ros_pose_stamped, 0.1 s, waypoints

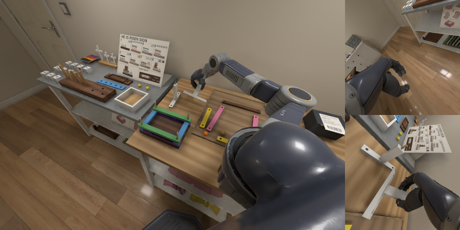R 558 -552 97, 5 -34 -94, 96 27 -4, 24, tips 15 26 124, 24 65 126, 7 65 125, -10 41 57, -22 41 52. L 385 410 144, 0 0 -100, -99 -17 0, 32, tips 15 -23 124, 23 -70 125, 7 -70 125, -10 -40 66, -22 -39 59. Base. Head -34 46. Camera 99 -46 544, 57 -39 -72, -56 -83 0
right_pose: {position: {x: 0.5576, y: -0.5525, z: 0.0972}, orientation: {x: 0.593, y: 0.787, z: -0.121, w: 0.123}}
right_gripper: {position: 0.0244}
right_thumb: {thumb_x: 0.0147, thumb_y: 0.0255, thumb_z: 0.1243}
right_index: {index_x: 0.0236, index_y: 0.0649, index_z: 0.1258}
right_middle: {middle_x: 0.0067, middle_y: 0.0651, middle_z: 0.1249}
right_ring: {ring_x: -0.0097, ring_y: 0.0409, ring_z: 0.0572}
right_little: {little_x: -0.0217, little_y: 0.0413, little_z: 0.0518}
left_pose: {position: {x: 0.3852, y: 0.4099, z: 0.1439}, orientation: {x: -0.765, y: 0.644, z: 0.000, w: 0.000}}
left_gripper: {position: 0.0317}
left_thumb: {thumb_x: 0.0151, thumb_y: -0.0235, thumb_z: 0.1245}
left_index: {index_x: 0.0233, index_y: -0.0698, index_z: 0.1250}
left_middle: {middle_x: 0.0065, middle_y: -0.0704, middle_z: 0.1251}
left_ring: {ring_x: -0.0098, ring_y: -0.0402, ring_z: 0.0658}
left_little: {little_x: -0.0217, little_y: -0.0391, little_z: 0.0592}
base: {forward: 0.0000, left: 0.0000, turn_left: 0.000}
head: {pan: -0.600, tilt: 0.804}

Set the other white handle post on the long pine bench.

right_pose: {position: {x: 0.5941, y: -0.5758, z: 0.0921}, orientation: {x: 0.521, y: 0.728, z: -0.267, w: 0.357}}
right_gripper: {position: 0.0102}
right_thumb: {thumb_x: 0.0170, thumb_y: 0.0488, thumb_z: 0.1166}
right_index: {index_x: 0.0220, index_y: 0.0517, index_z: 0.1218}
right_middle: {middle_x: 0.0061, middle_y: 0.0551, middle_z: 0.1211}
right_ring: {ring_x: -0.0106, ring_y: 0.0426, ring_z: 0.0557}
right_little: {little_x: -0.0214, little_y: 0.0414, little_z: 0.0514}
left_pose: {position: {x: 0.3853, y: 0.4103, z: 0.1440}, orientation: {x: -0.765, y: 0.644, z: -0.002, w: 0.001}}
left_gripper: {position: 0.0322}
left_thumb: {thumb_x: 0.0152, thumb_y: -0.0222, thumb_z: 0.1243}
left_index: {index_x: 0.0233, index_y: -0.0699, index_z: 0.1250}
left_middle: {middle_x: 0.0065, middle_y: -0.0707, middle_z: 0.1252}
left_ring: {ring_x: -0.0099, ring_y: -0.0410, ring_z: 0.0652}
left_little: {little_x: -0.0210, little_y: -0.0389, little_z: 0.0584}
head: {pan: -0.590, tilt: 0.801}
